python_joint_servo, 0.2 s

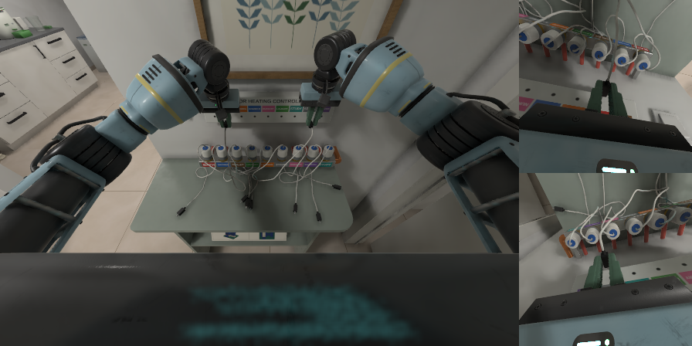R joints 97 21 -73 63 76 -97 39, 609 -176 267, 11 0 -99, -1 100 0, 13. L joints 88 16 -61 73 57 -99 47, 605 113 261, 28 0 -96, -1 100 0, 13. Torso joints 505. Base. Head 0 51. Camera 106 0 605, 63 0 -77, 0 -100 0
right.servo_j([1.692, 0.375, -1.282, 1.102, 1.322, -1.693, 0.680])
right.gripper.move(0.013)
left.servo_j([1.530, 0.284, -1.069, 1.274, 0.997, -1.721, 0.827])
left.gripper.move(0.013)
torso.move(0.505)
base.move(0.000, 0.000, 0.000)
head.move(0.000, 0.883)

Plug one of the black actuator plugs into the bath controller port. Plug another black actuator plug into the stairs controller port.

right.gripper.move(0.000)
left.gripper.move(0.000)
head.move(-0.001, 0.881)
